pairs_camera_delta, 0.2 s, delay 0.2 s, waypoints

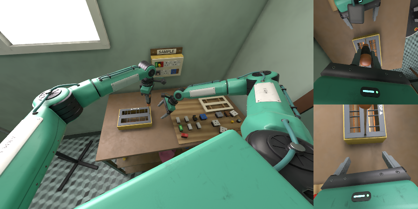R 32 51 795, -57 56 60, -20 -80 56, 100. L -53 -38 684, -1 66 75, -27 72 -64, 28. Base. Head -24 49. Camera 714, 0 -66 -75

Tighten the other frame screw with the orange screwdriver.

R: position x=+1 y=+0 z=+0 | L: position x=+0 y=+1 z=+1 rotation rx=-0.1 ry=+18.0 rz=+19.5 grip=-28 | base forward=+0 left=+0 turn_left=+0.0 | head pan=+0.1 tilt=+0.1
